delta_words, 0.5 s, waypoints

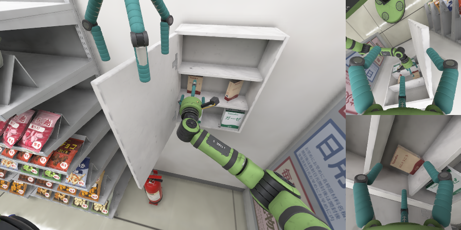R 94 345 523, 19 0 98, 85 50 -16, 95. L -53 89 215, 0 100 0, -98 0 21, 102. Camera 409, 0 68 73, 100 0 0

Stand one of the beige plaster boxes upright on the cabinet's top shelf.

R right 17 away 90 ccw 2 L right 1
